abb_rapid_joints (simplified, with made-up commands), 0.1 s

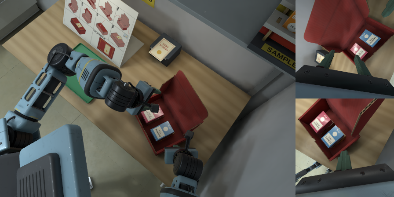R joints 142 8 -108 65 124 -63 -19, 622 42 116, 12 40 -91, 94 -34 -3, 0. L joints 136 43 -75 105 73 -98 -4, 588 227 220, 56 9 -82, -71 -45 -54, 62. Torso joints 337. Base. Camera 450 -45 1003, 15 34 -93, 94 -34 3
T_ROB_R: MoveAbsJ [142.0,8.2,-107.7,65.4,123.9,-62.7,-19.1], v10, fine, tool0;
T_ROB_R: g_MoveTo 0.0;
T_ROB_L: MoveAbsJ [135.5,43.1,-75.5,105.2,72.7,-98.4,-3.8], v10, fine, tool0;
T_ROB_L: g_MoveTo 62.5;
Set_torso [337.1];
Set_base [0.0,0.0,0.0];

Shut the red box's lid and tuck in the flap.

T_ROB_R: MoveAbsJ [138.3,8.4,-104.3,62.1,125.9,-65.9,-35.2], v150, fine, tool0;
T_ROB_L: MoveAbsJ [137.2,41.3,-76.3,100.0,69.0,-95.8,-13.8], v300, fine, tool0;
Set_base [0.1,0.0,0.0];
